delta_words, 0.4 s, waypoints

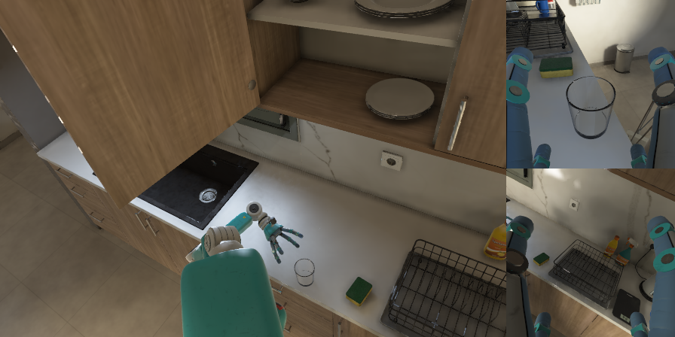R 268 776 97, 24 30 92, 83 43 -36, 126, tips 0 -73 123, 72 0 123, 0 72 123, -72 0 123. L -52 1290 826, 61 27 -74, -42 -68 -60, 126, tips 0 73 123, 73 0 123, 0 -72 123, -73 0 123. Camera 2327, -11 70 71, 99 15 0

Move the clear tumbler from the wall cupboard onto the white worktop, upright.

R right 0 L left 3 up 7 away 5 tipaway 0t500500500i500500500m500500500r500500500
